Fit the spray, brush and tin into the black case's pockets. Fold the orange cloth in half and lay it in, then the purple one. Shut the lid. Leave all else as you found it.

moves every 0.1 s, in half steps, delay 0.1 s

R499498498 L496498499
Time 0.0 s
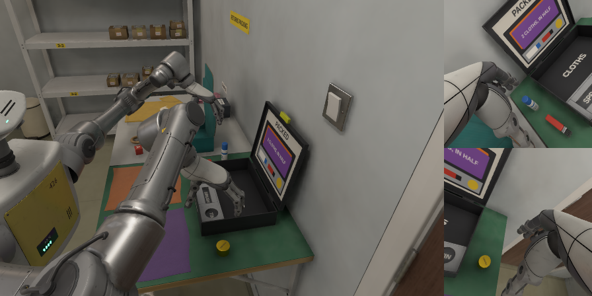C532 R497621381500600500600500492104t509490633i525612635m507613635r489613631e459584297 L485621497500600500400500508104t509510633i525388635m506387635r489387631e399621540

R496496499 L496494499
R496486499e501490502 L499486498e500486500
R496474499e502478501 L499474498e500474500
R499464498e502466501 L496462499e500464500
R499456498e501460502 L496454499e500456500
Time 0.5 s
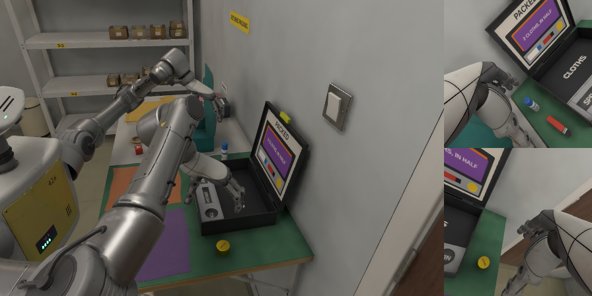C532 R497617381500600500600500492104t509490633i525612635m507613635r489613631e459582297 L485618497500600500400500508104t509510633i525388635m506387635r489387631e399618540

R497446497e499456502 L499446498e502448499
R496448499e499456502 L499448498e502448499
R498454499e501460502 L496454499e500456500
R499460498e503464503 L496460499e500462500
R499460498e502462501 L497460497e500460500
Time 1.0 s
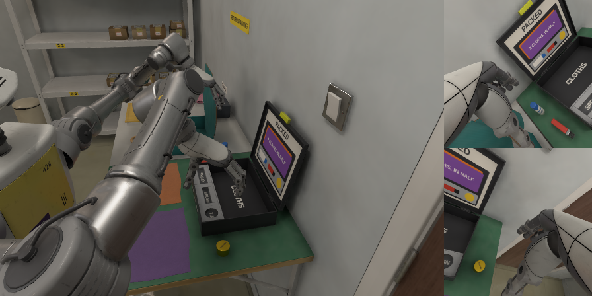C532 R497604381500600500600500492104t509490633i525612635m507613635r489613631e458570298 L485605497500600500400500508104t509510633i525388635m506387635r489387631e399606540

R497458497e502460501 L499456498e500456500
R497456497e501458502 L497452497e500454500
R496456499e501460502 L496454499e500456500
R498458499e501462502 L496458499e500460500
R498458499e501462502 L498458499e502460501
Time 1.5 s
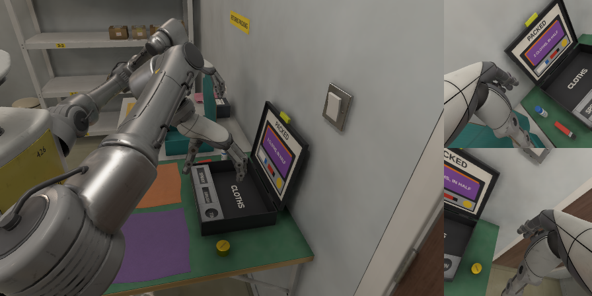C532 R497593381500600500600500492104t509490633i525612635m507613635r489613631e458559297 L485594497500600500400500508104t509510633i525388635m506387635r489387631e399595540

R499458498e502462501 L499458498e502458501
R497456497e502460501 L497456497e500456500
R497456497e502460501 L497456497e500456500
R497456497e501460502 L496454499e500456500
R496458499e501462502 L496456499e500458500
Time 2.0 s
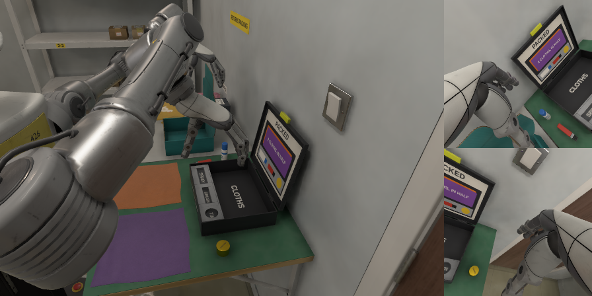C532 R497582381500600500600500492104t509490633i525612635m507613635r489613631e458548297 L485583497500600500400500508104t509510633i525388635m506387635r489387631e399584540

R496462499e501464502 L497462497e500462500
R499468498e504468501 L499468498e500466500
R499476498e504474499 L499474498e500474500
R497486497e504486501
L496496499
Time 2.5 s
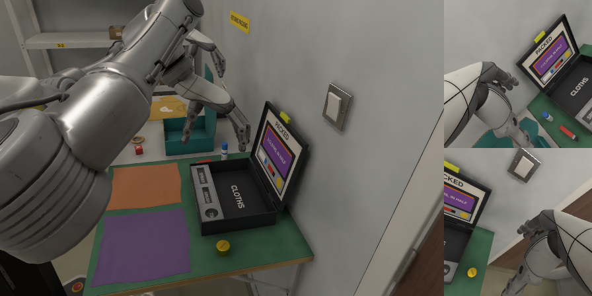C532 R497574381500600500600500492104t509490633i525612635m507613635r489613631e459538297 L485574497500600500400500508104t509510633i525388635m506387635r489387631e399575540

hold
hold
hold
hold
L497496497 B495502506
R498498499 B484507521
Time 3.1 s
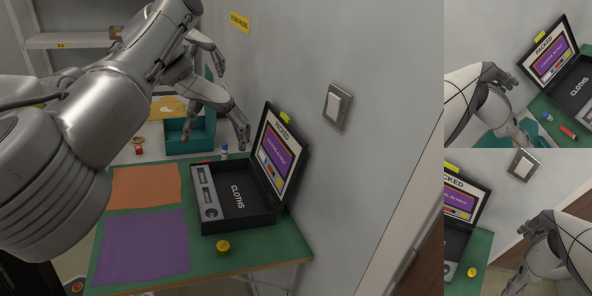C532 R497574381500600500600500492104t509490633i525612635m507613635r489613631e459537297 L485575497500600500400500508104t509510633i525388635m506387635r489387631e399574540

B469513538
B458518552
B450520561
B448520564
B452519559
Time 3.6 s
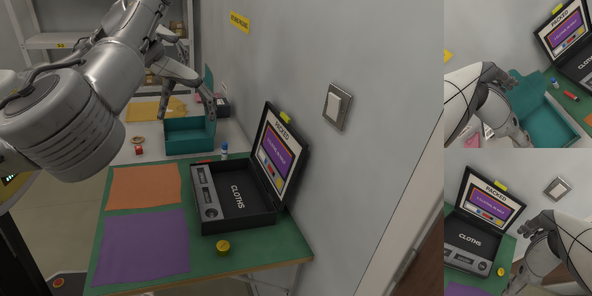C532 R475573415500600499600500509104t509490633i525612635m507613635r489613631e454537322 L443575528500600499400500491104t509510633i525388635m506387635r489387631e359575552

B461516550
B473511535
B488505517
hold
hold
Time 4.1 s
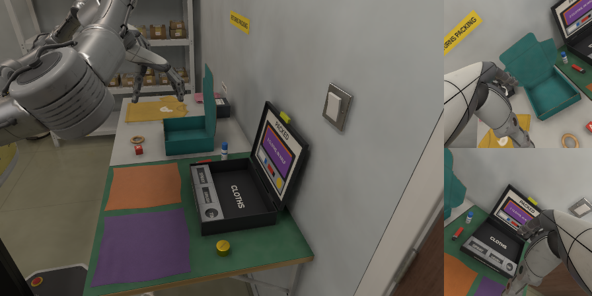C532 R456573437500600499597500522104t509490633i525612635m507613635r489613631e446538345 L410574544500600500403500478104t509510633i525388635m506387635r489387631e317573559

hold
hold
hold
hold
hold
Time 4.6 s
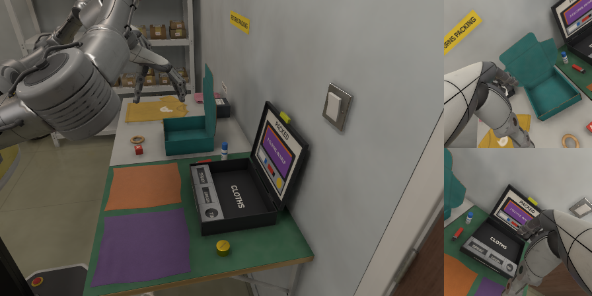C532 R457574437500600500597500522104t509490633i525612635m507613635r489613631e446537346 L410574544500600500403500478104t509510633i525388635m506387635r489387631e316575559

hold
hold
hold
L496498499
L504500499505502497500
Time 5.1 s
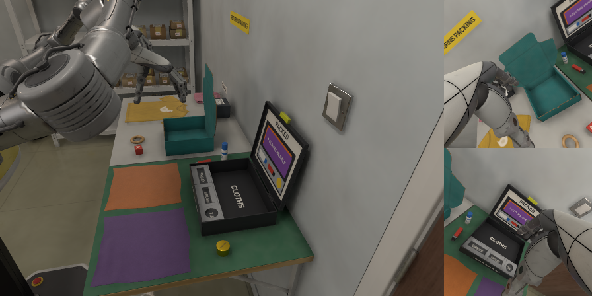C532 R457574436500600500598500522104t509490633i525612635m507613635r489613631e446537345 L411574544500600500403500478104t509510633i525388635m506387635r489387631e317574559

L513500500510504495500
L521500500513506491500
L527500500518510489500
L533500502525514487500
L539498502530516484500
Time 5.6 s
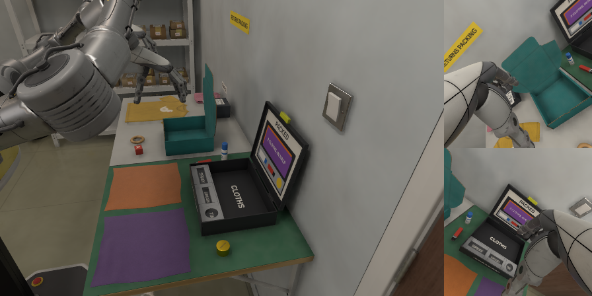C532 R458574436500600500598500522104t509490633i525612635m507613635r489613631e446537345 L417575545506599512402508484104t509510633i525388635m506387635r489387631e317574559

L547496498535520481500
L551494491542524479500
L553492485546528479500
L556488475553534477500
L557482465562540475500e516506501
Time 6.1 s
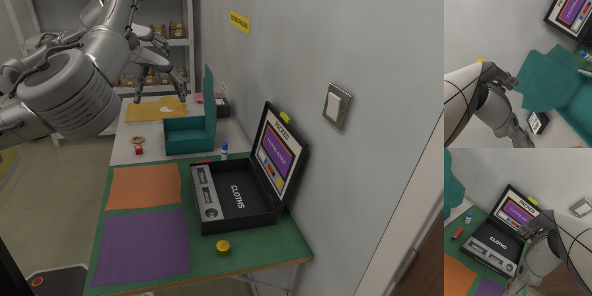C532 R458574436500600500598500522104t509490633i525612635m507613635r489613631e446537345 L432573545528586543404525512104t509510633i525388635m506387635r489387631e320573559

L555476452570546476500e512498502
L549470437577550475500e508488500
L541470421583556475500e504480499
L532480403591560478500e504478499
L516494386596564479500e502476499
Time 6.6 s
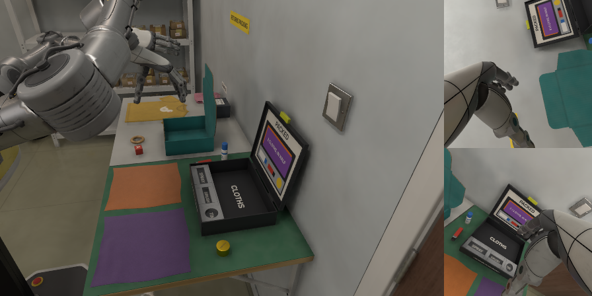C532 R458574436500600500598500522104t509490633i525612635m507613635r489613631e446537346 L447565531567535565427513567104t509510633i525388635m506387635r489387631e322569559

L499514368598570480500e499472496
L479536358600576482500e495474496
L454562352601580485500e494472494
L428586354601582485500e489474496
L410604370599584484500e491476495
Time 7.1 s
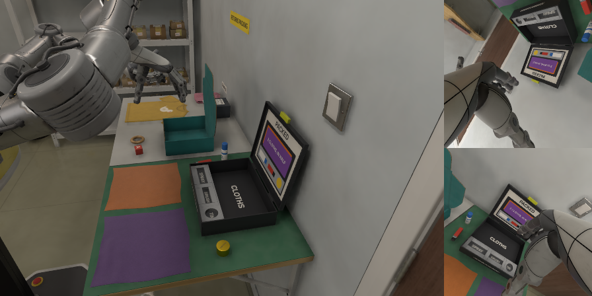C532 R458574436500600500598500522104t509490633i525612635m507613635r489613631e446537346 L444572493597479512478445581104t509510633i525388635m506387635r489387631e321561558

L419600402601582477500
L457574441608576456500
L493544469609570437500
L506532481604566434500e536510505
L504534487597564436500e537504501
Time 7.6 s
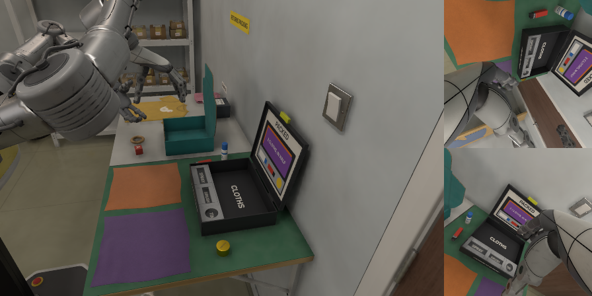C532 R458574436500600500598500522104t509490633i525612635m507613635r489613631e446537346 L431592470566479428478403508104t509510633i525388635m506387635r489387631e323559558

L499538489592562440500e535500500
L496546499590560444500e534498500
L499552510589560448500e537496497
L504556520586558453500e536496499
L509556532584556459500e534494498
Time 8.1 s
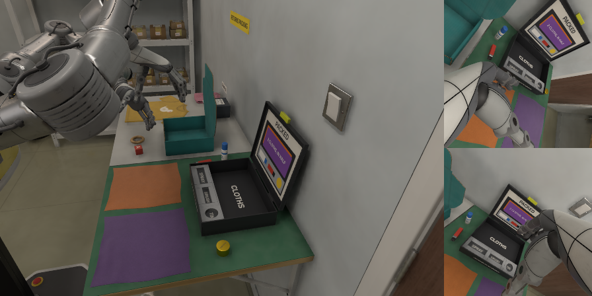C532 R457574436500600500598500522104t509490633i525612635m507613635r489613631e446537346 L429607470516533407424444467104t509510633i525388635m506387635r489387631e332559558

L510552541580554464500e535492494
L513544546575550469500e531490495
L514538550569548473500e529488494
L516532551565544478500e526492497
L515526553560540483500e525490495
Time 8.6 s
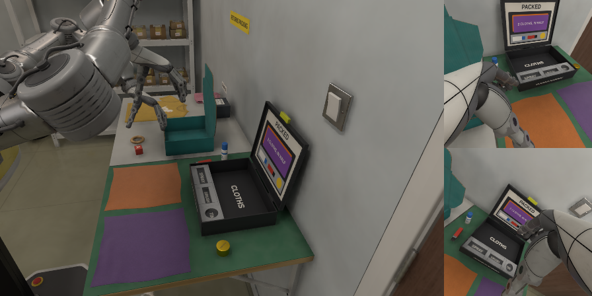C532 R457574436500600500598500522104t509490633i525612635m507613635r489613631e446537346 L432622484498585447401490488104t509510633i525388635m506387635r489387631e339556557

L516520551553534485500e523490494
L516514545546530487500e521490494
L513508540540524491500
L510504535533520494500
L509502526526516496500
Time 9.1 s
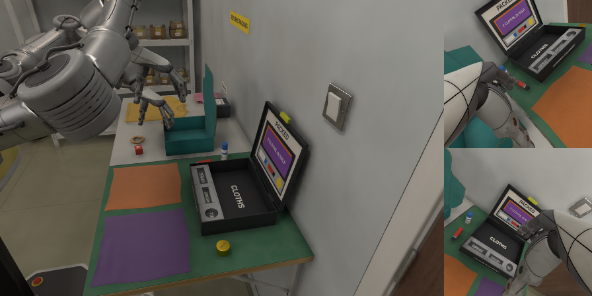C532 R458574436500600500598500522104t509490633i525612635m507613635r489613631e446537346 L436628499499599489401500515104t509510633i525388635m506387635r489387631e343553556

L505500516518510497500
L502498507509504499500
L499498502
hold
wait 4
L495496494
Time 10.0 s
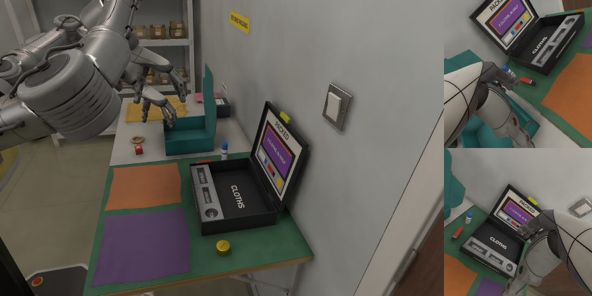C532 R457574436500600500598500522104t509490633i525612635m507613635r489613631e446537346 L438629503500600500402500521104t509510633i525388635m506387635r489387631e344553556

hold
hold
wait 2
Lr499511501
Lr499545493
Li501500500r500562468
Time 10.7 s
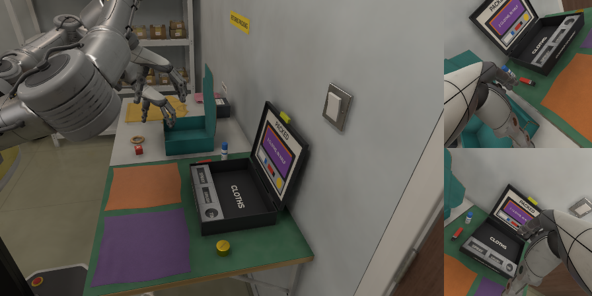C532 R458574436500600500598500522104t509490633i525612635m507613635r489613631e446537346 L437628503500600500402500521104t509510633i525388635m506387635r488396632e344553556

Lr501551444
Lr502522452
hold
Lr500499492
Lt500498501i500501500
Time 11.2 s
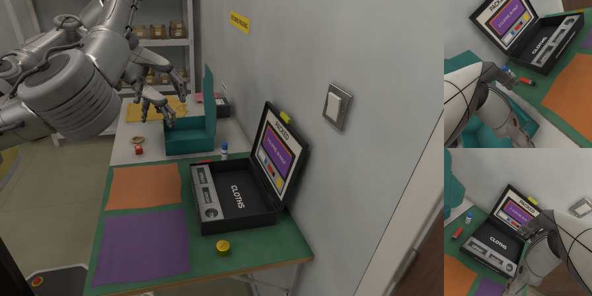C532 R457574436500600500598500522104t509490633i525612635m507613635r489613631e446537346 L437628503500600500402500521104t509510633i526388635m506387635r489457573e344553556

R500506485500502500500t501504501i500496501m500496500r500496500 L510496495506500500500t501494501i500504501m500504500
R506518468500506500500t501507501i500493501m500493500r500493500 L529494488513498498500t501491500i500507500m500507500
R512534447500512500500t501509500i500491500m500490500r500490500 L552492480520496498500t502490500i500509500m500510500
R517548430500516500500t502510500i500491499m500490500r500490500 L572492476528494496500t501493500i500510500m500510500e604494469
R519554418500516500500t502510500i500491500m500490500r500490500 L584494473533494495500i500510500m500510500
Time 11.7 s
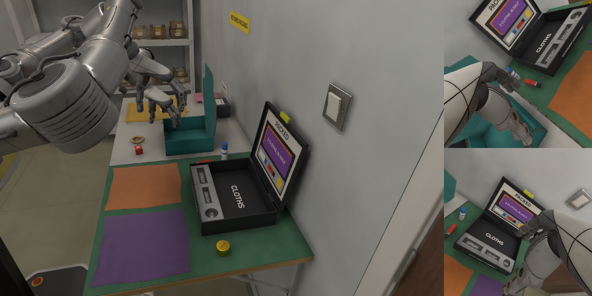C532 R459579429500600500599500516087t510499634i525602636m506603635r489604631e446539340 L445628501501599510402499519085t510499636i526398635m506397635r489456571e353553554

R518556415500518500500t502510500i500490500m500490500r500490500 L586494472535494496500t500498499i500510500m500510500
R515556417500518500500t502510500i500490500m500489500r500490500 L584500473537492495500t501495500i500510500m500511500
R517556417500518500500t500504500i500498500m500499500r500495500 L583506475537492495500t501491500i500510500m500511500
R518556415500518500500t501516499i500492500m500496500r500496500 L584514473537494495500t502490500i500505500m500505500
R520558416500518500500t500501500i500497500 L584520473537494495500t502490500i500505500m500505500
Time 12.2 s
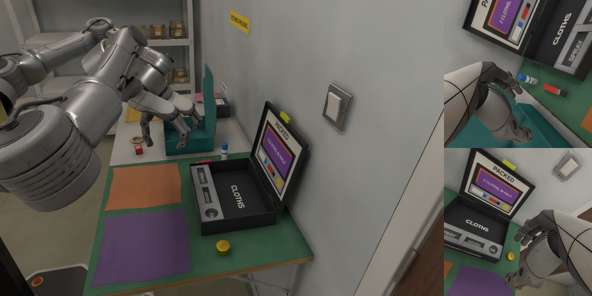C532 R465595407500600500600500500062t512513634i525591636m506592635r489590631e445548322 L469628497502591540401496512061t512491634i526414636m506414635r489456571e382552541

R518558415500518500500t500503500i500497500m500497500 L581528475537494495500t500497500
R517558417500518500500t499495500i500502500m500499500 L579534476538494493500t500488499i499509499m500509499r500500498
R517556417498518499500i500501500 L576540477536494492500t500499500i500501500m500501500r501500500
R517556417498518499500 L574548479535494494500t500499500r500500501
R516554421500518500500 L571552480535494494500t500502500
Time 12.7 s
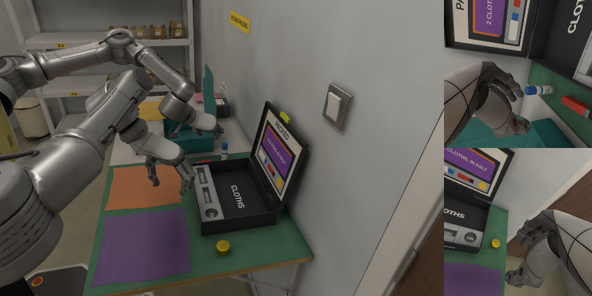C532 R471611384500600500599500483056t513515634i525587636m506588635r489588631e439555303 L491637492501574567400497504045t513481634i525420635m506419635r489456570e408559519

R517552426500518500500 L569550479533494494500i500498500
R513544437500514500500 L557540484529496494500i500499500
R509530457500510500500 L538530491522498496500
R503514476498506499500 L520516496511500497500
hold
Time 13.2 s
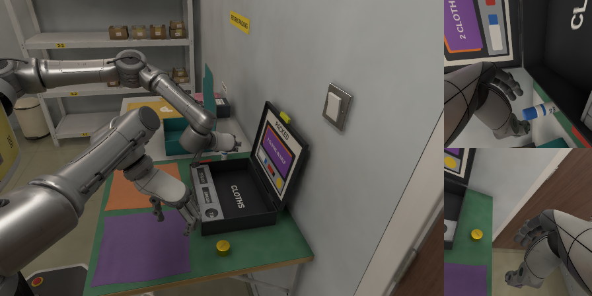C532 R475623368500600501596500471057t513514634i525587636m506588635r489588631e432561291 L506647488498555584400499499048t513481634i526417636m506418635r489456571e422572494

hold
R497498503
hold
hold
L498498501
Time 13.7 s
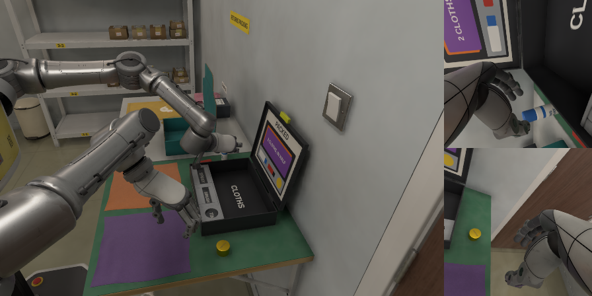C532 R475623367500600500595500470057t513514634i525587636m506588635r489588631e432561290 L506647489499554584400500499048t513481634i526417636m506418635r489456571e422573493

R495496503 L498498506
hold
R497496503 L497500503
hold
hold
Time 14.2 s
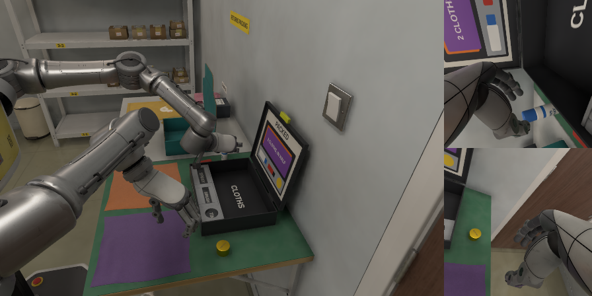C532 R475623368500600500595500470057t513514634i525587636m506588635r489588631e432561290 L506648489499554584400500499048t513481634i526417636m506418635r489456571e422573493

L497510516
L495522530
L495528538
L497528537
L499524531501500498500
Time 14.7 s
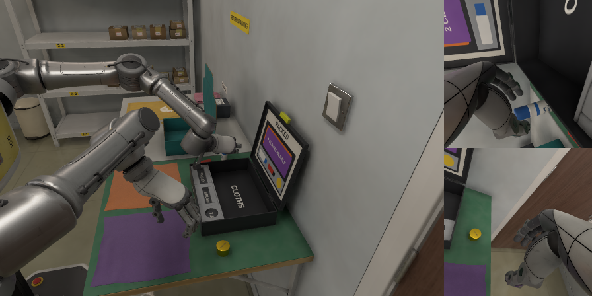C532 R475623368500600500595500470057t513514634i525587636m506588635r489588631e432561291 L506653495499554584400500499048t513481634i526417636m506418635r489456571e421575495

L497520524
L496510513
L496502505
L498498501
hold
Lt500498500i500502500m500502500
Lt501495500i500505500m500505500
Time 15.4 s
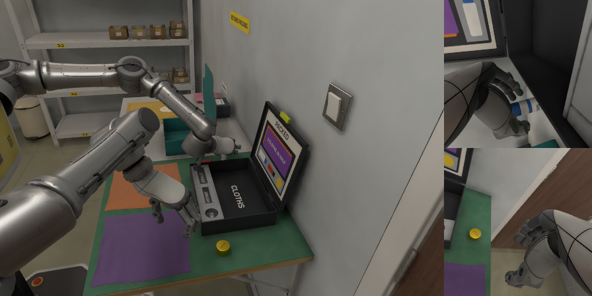C532 R475623368500600500595500470057t513514634i525587636m506588635r489588631e432561290 L506656499500554584400500499047t513481634i526417636m506418635r489456571e421578497

Li500505500
Lt501496500i500505500m500505500
Lt500497500i500505500m500505500
Lt500497500i500506500m500505500
Lt500497500i500506500m500505500
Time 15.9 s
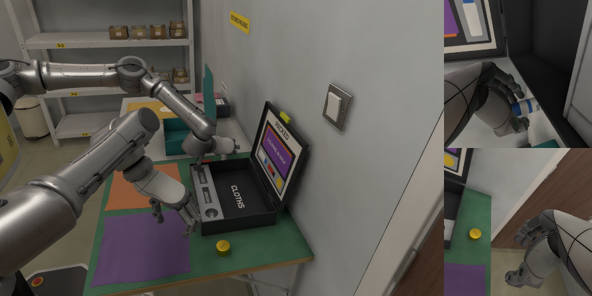C532 R475623368500600500595500470057t513514634i525587636m506588635r489588631e432561290 L506656499500554584400500499033t514475634i526426636m506426635r489456571e421578497

Lt501497500i500506500m500505500
Lt501496500i500506500m500505500
Li500506500m500505500
Lt500501500i500501500m500505500
Lm500505500
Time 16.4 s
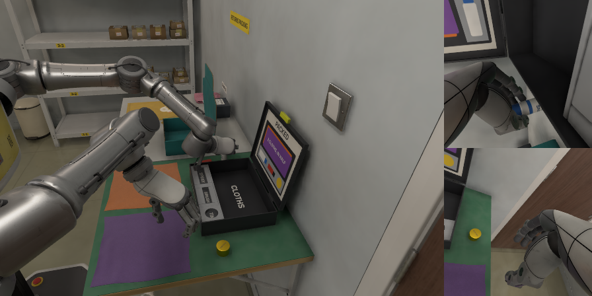C532 R475623368500600500595500470057t513514634i525587636m506588635r489588631e432561290 L506656499500554584400500499022t515472634i526433636m506433635r489456571e421578497

L498496501t500498500i500503499m501500500
L498480501t501491499i499506499m500501499r500500499
L498460501t501487497i499507498m500503498r500500497
L496440501t501489497
L496432501t501488498i499508498m500506498r500500497
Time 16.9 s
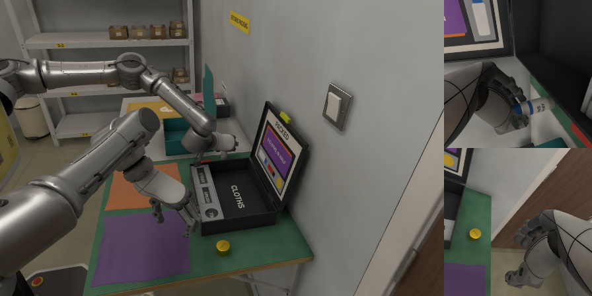C532 R475623368500600500595500470057t513514634i525587636m506588635r489588631e432561291 L506651499500554584400500500020t515471634i526435636m507435635r489456569e420575498

L498442501t501488498r500500497
L498460501t501487497r500500497
L499478504t501486496i498508497r500499497
Lt501486496m499506497r500499497
L498498501t501486496r500499497
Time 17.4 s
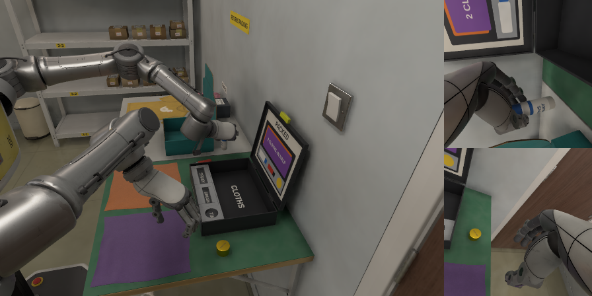C532 R475623368500600500595500470057t513514634i525587636m506588635r489588631e432561290 L506640499500554584400500499019t515471634i526435636m507435636r489455565e419566500

Lt501486496r500499497
Lt501486497
Lt501485497r500499498
L490496497496500499500t501485496i499509497
L479494494488498498500t501484496
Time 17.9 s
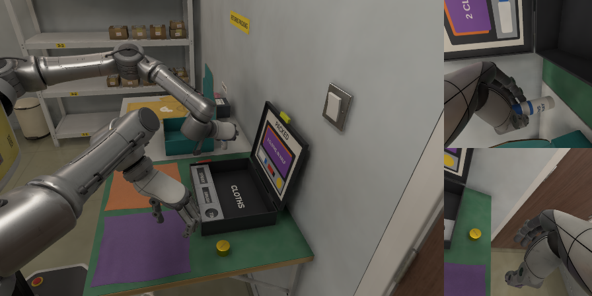C532 R475623368500600500595500470057t513514634i525587636m506588635r489588631e432561290 L506640499500554584400500499019t515471634i525435636m506436635r489454560e419566500

L464490487480496498500t501484496
L451486483471496498500t501485496e478488545
L443484480467496498500t501485496e470490556
L439486479465496498500t501485496
L439486479463496497500t501484496
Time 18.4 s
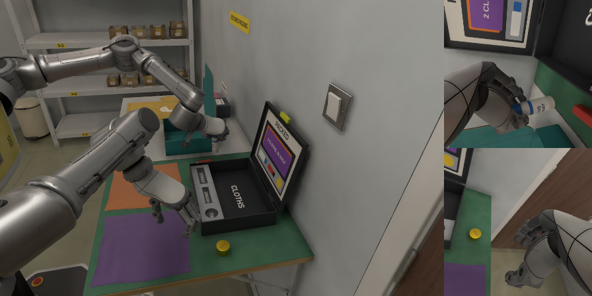C532 R475623368500600500595500470057t513514634i525587636m506588635r489588631e432561290 L495638494499572569400503496019t515471634i526435636m506436635r489454560e414562510

L440486477463496497500t501484496
L439486479463494497500t501485496
L438488479463494497500t501485496
L439490479463496497500t501484496
L442490478463496497500t501484496
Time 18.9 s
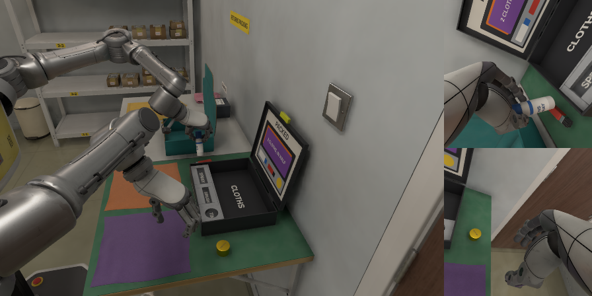C532 R475623368500600500595500470057t513514634i525587636m506588635r489588631e432561290 L479636486501591542400505492019t515471634i526435636m506436635r489454560e403559525

L446490477463494497500t501484496
L455494478463494497500t501484496
L465498479463496499500t501484496
L475502480461496498500t501484496
L486506479461496496500t501484496
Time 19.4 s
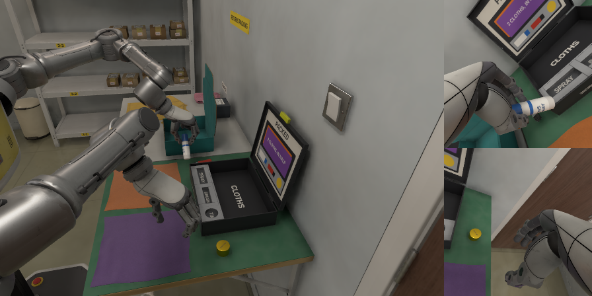C532 R475623368500600500595500470057t513514634i525587636m506588635r489588631e432561290 L468635478503599510401505486019t515471634i526435636m506436635r489454560e391561537

L496512478464496495500t501484496m500506498
L508516480464496495500t501484496
L521520479463496497500t501484496
L534524479461496496500t501484496
L542528477462496495500t501484496
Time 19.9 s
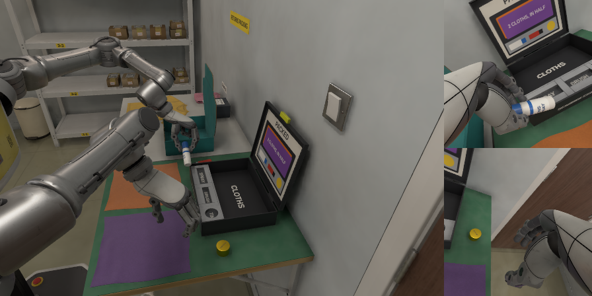C532 R475623368500600500595500470057t513514634i525587636m506588635r489588631e432561291 L471639471506597477402502481019t515471634i526435636m507436635r489454560e385569542

L546530479464496495500t501484496
L546528481466496496500t501484496
L538524485470496495500t501484496
L527518487478498495500t501484496
L517510493487498496500t501484496
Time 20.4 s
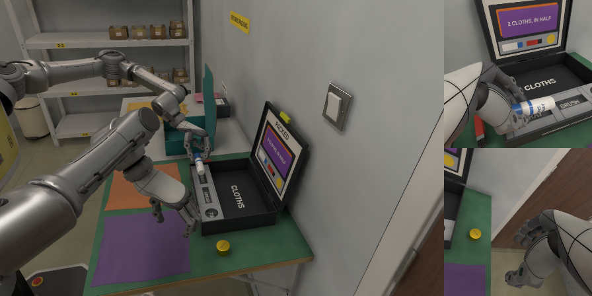C532 R475623368500600500595500470057t513514634i525587636m506588635r489588631e432561291 L483646465510586450402499478019t515471634i526435636m507436635r489454560e387582540

Lt501484496
Lt501484496
Lt501484496
Lt501484496
L498506499498500499500t501484496
L498522499496500499500t501484496
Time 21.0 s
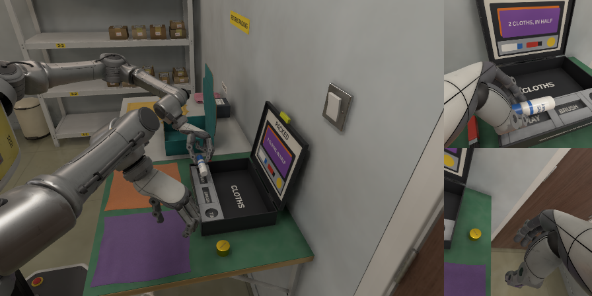C532 R475623368500600500595500470057t513514634i525587636m506588635r489588631e432561291 L484647464512584447403499477019t515471634i526435636m507436635r489454560e388585540

L496530499t501484496
L496528499498498499500t502484496
L498524499t502484496
L498520499t502484496
L498512499t502484496
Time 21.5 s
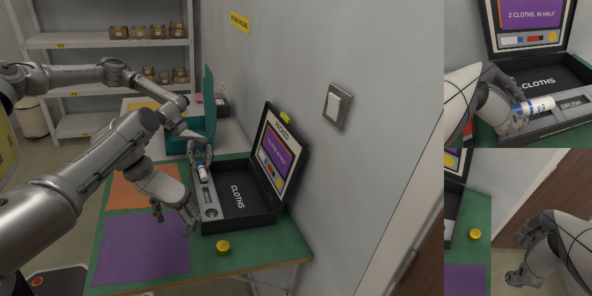C532 R475623368500600500595500470057t513514634i525587636m506588635r489588631e432561291 L484653464513583445403499477019t515471634i526435636m507436635r489454560e388589539

L498504499t502484496
Lt502484496i498509497
Lt502484496
Lt502484496
Lt501492498i499505499m500503499
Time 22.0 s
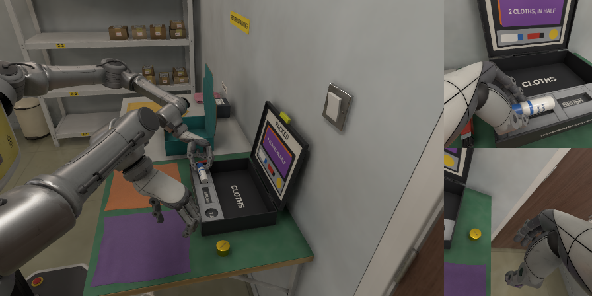C532 R475623368500600500595500470057t513514634i525587636m506588635r489588631e432561291 L484655464513582445403499477019t515471634i526435636m507436635r489454560e388591539

Lt500499500i501500500m500500501
Lt500501500i500499500m500499500
hold
Lt500500499i500498500m500498500
Li500498500m500497501
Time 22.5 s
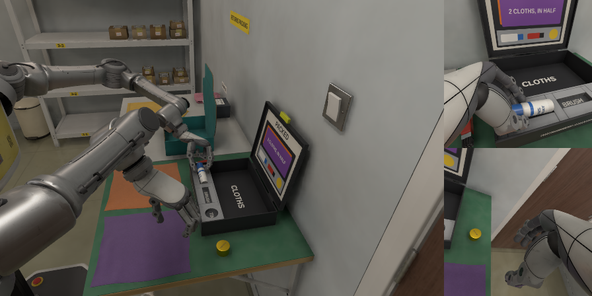C532 R475623368500600500595500470057t513514634i525587636m506588635r489588631e432561291 L484655464513583445403499477022t515474634i526434636m507436635r489454560e388591539

Lt499504500i500495500m500493501r500500501
Lt499505500i500491500m500486501r500502505
Lm500485501r500503507
L498500499t500499500m499487501r500502507
Li500499500m499492501r500501506
